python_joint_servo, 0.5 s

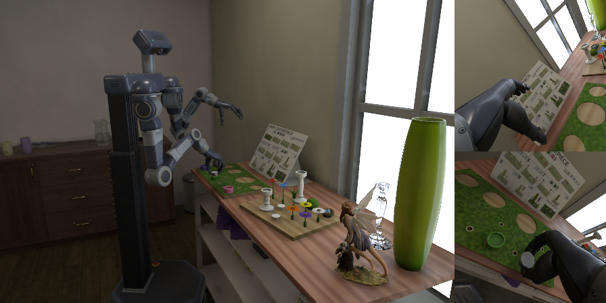R joints 0 8 -63 108 -17 -83 40, 325 78 95, 1 0 -100, 93 37 1, 30, tips 15 23 124, 24 68 126, 7 68 126, -10 42 56, -22 41 51. L joints 91 44 -56 135 58 -85 8, 401 301 333, 34 -4 -94, -93 11 -34, 96, tips 15 12 123, 21 -106 124, 4 -106 125, -13 -107 122, -28 -104 102. Torso joints 651. Base. Camera 543 -1574 638, -9 96 -25, 100 9 -2
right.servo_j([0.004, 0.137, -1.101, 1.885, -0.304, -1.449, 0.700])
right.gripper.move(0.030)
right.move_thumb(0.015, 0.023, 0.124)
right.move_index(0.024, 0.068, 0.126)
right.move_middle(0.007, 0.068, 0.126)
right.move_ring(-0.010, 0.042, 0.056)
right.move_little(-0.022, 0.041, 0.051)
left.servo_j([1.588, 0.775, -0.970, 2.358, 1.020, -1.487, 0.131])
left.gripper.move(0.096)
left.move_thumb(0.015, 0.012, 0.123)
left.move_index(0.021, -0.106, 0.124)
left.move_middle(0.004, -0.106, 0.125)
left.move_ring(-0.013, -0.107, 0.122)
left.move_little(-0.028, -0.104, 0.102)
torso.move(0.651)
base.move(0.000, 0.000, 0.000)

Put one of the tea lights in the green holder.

right.servo_j([-0.353, 0.449, -1.066, 1.642, -0.147, -1.489, 0.986])
right.gripper.move(0.015)
right.move_thumb(0.016, 0.035, 0.122)
right.move_index(0.023, 0.062, 0.125)
right.move_middle(0.006, 0.062, 0.124)
left.servo_j([1.588, 0.775, -0.970, 2.361, 1.020, -1.488, 0.134])
